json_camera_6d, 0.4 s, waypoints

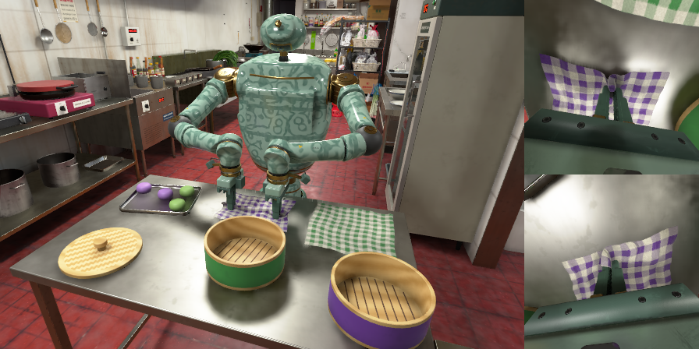R -104 106 1061, -2 91 41, 34 -39 86, 4. L 48 128 1017, -1 91 42, -33 40 -86, 9. Base. Camera 554, 1 -91 -42
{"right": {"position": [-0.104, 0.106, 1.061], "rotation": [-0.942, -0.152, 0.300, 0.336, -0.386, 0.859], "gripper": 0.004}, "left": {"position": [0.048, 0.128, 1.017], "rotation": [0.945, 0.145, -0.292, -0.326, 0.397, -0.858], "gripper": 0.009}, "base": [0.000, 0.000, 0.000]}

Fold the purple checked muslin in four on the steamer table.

{"right": {"position": [-0.105, 0.105, 1.059], "rotation": [-0.943, -0.152, 0.295, 0.332, -0.392, 0.858], "gripper": 0.006}, "left": {"position": [0.048, 0.128, 1.016], "rotation": [0.947, 0.140, -0.288, -0.320, 0.405, -0.856], "gripper": 0.005}, "base": [0.000, 0.000, 0.000]}
